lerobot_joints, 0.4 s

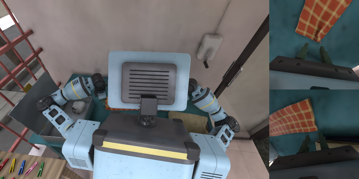R joints 101 45 -49 114 91 -100 59, 489 -179 805, -2 33 -94, 7 -94 -33, 30. L joints 119 67 -72 124 92 -100 -5, 447 309 799, 2 0 -100, -88 -47 -2, 40. Torso joints 230. Base. Camera -108 17 1569, 67 8 -74, 14 -99 2
{"right_j1.pos": 100.6, "right_j2.pos": 45.3, "right_j3.pos": -48.9, "right_j4.pos": 113.7, "right_j5.pos": 91.1, "right_j6.pos": -99.8, "right_j7.pos": 58.5, "right_grip.pos": 27, "left_j1.pos": 119.0, "left_j2.pos": 66.5, "left_j3.pos": -72.1, "left_j4.pos": 124.0, "left_j5.pos": 91.6, "left_j6.pos": -99.8, "left_j7.pos": -5.3, "left_grip.pos": 36, "t1.pos": 229.8, "forward.pos": 0.0, "left.pos": 0.0, "turn_left.pos": 0.0}

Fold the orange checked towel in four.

{"right_j1.pos": 101.6, "right_j2.pos": 45.3, "right_j3.pos": -48.9, "right_j4.pos": 113.7, "right_j5.pos": 91.6, "right_j6.pos": -101.2, "right_j7.pos": 58.9, "right_grip.pos": 28, "left_j1.pos": 119.3, "left_j2.pos": 66.1, "left_j3.pos": -71.7, "left_j4.pos": 122.7, "left_j5.pos": 92.7, "left_j6.pos": -100.6, "left_j7.pos": -1.7, "left_grip.pos": 36, "t1.pos": 229.8, "forward.pos": 0.1, "left.pos": 0.0, "turn_left.pos": 0.0}
